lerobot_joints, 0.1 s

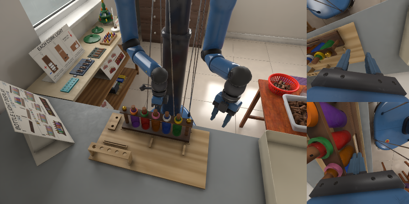R joints -44 -7 105 -7 -91 -47, 345 1 101, 17 0 -99, -99 0 -17, 2. L joints 19 -7 123 9 -107 -44, 397 289 198, 18 -10 -98, 48 88 0, 46. Torso joints 774. Base. Camera 936 157 855, -65 -20 -74, -26 96 -3
{"right_j1.pos": -43.6, "right_j2.pos": -6.9, "right_j3.pos": 104.8, "right_j4.pos": -6.6, "right_j5.pos": -90.6, "right_j6.pos": -47.2, "right_grip.pos": 2, "left_j1.pos": 18.9, "left_j2.pos": -7.5, "left_j3.pos": 122.8, "left_j4.pos": 8.9, "left_j5.pos": -106.9, "left_j6.pos": -44.2, "left_grip.pos": 49, "t1.pos": 774.2, "forward.pos": 0.0, "left.pos": 0.0, "turn_left.pos": 0.0}

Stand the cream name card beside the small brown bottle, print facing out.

{"right_j1.pos": -43.6, "right_j2.pos": -6.8, "right_j3.pos": 103.9, "right_j4.pos": -6.6, "right_j5.pos": -89.7, "right_j6.pos": -47.1, "right_grip.pos": 0, "left_j1.pos": 18.9, "left_j2.pos": -7.5, "left_j3.pos": 122.8, "left_j4.pos": 8.9, "left_j5.pos": -106.9, "left_j6.pos": -44.2, "left_grip.pos": 49, "t1.pos": 774.2, "forward.pos": 0.0, "left.pos": 0.1, "turn_left.pos": 0.0}
